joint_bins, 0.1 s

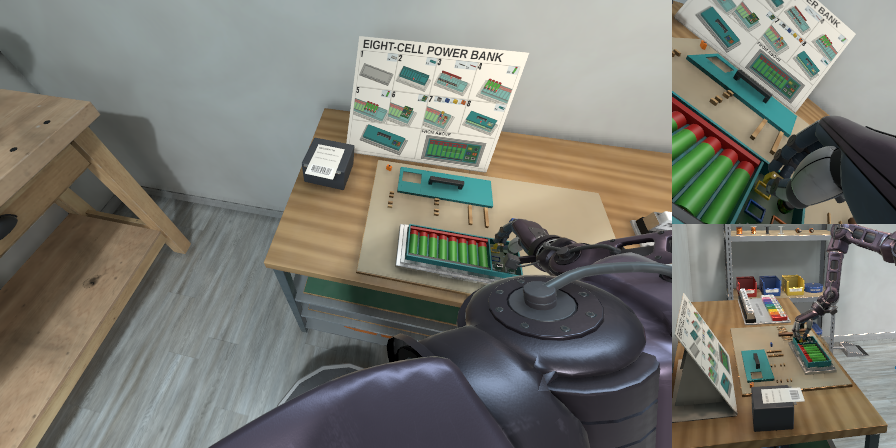R joints 48 112 -117 121 -36 -39 150, 212 -497 69, 20 -3 -98, 75 -64 17, 4, tips 13 32 105, 21 48 105, 6 48 105, -9 36 47, -18 35 43. Torso joints 703. Base. Camera 111 -36 612, 49 -25 -84, -46 -89 0

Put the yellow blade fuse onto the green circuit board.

128 127 128 128 131 125 128 0 128 128 128 128 128 128 128 128 128 128 128 128 128 128 128 128 128 128 128
